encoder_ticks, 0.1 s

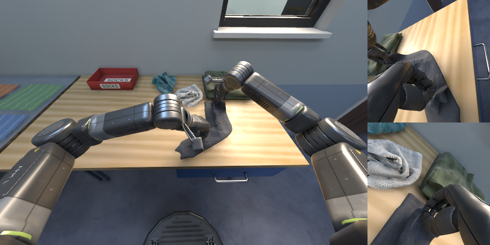R joints 83 35 -64 83 49 -77 43, 660 -193 858, 0 -1 -100, 100 0 0, 0, tips 17 46 120, 22 60 125, 4 57 124, -12 54 122, -28 56 109. L joints 83 20 -73 114 61 -74 31, 421 -66 858, 0 -1 -100, -51 86 0, 0, tips 14 -50 120, 22 -54 125, 4 -51 124, -12 -50 122, -28 -52 109. Torso joints 186. Base. Head -2 39. Camera 159 3 1265, 66 -3 -75, -3 -100 1
2988,2449,1319,2995,2605,1175,2538,0,17,46,120,22,60,125,4,57,124,-12,54,122,-28,56,109,2987,2280,1217,3347,2743,1206,2398,0,14,-50,120,22,-54,125,4,-51,124,-12,-50,122,-28,-52,109,186,0,0,2048,2025,2497

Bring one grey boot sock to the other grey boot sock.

2988,2448,1318,2996,2605,1174,2540,0,18,59,114,21,46,120,5,54,122,-12,54,122,-28,57,109,2987,2282,1218,3350,2743,1206,2397,0,18,-62,114,20,-41,120,4,-48,122,-12,-49,122,-28,-51,109,186,0,-1,2048,2026,2497
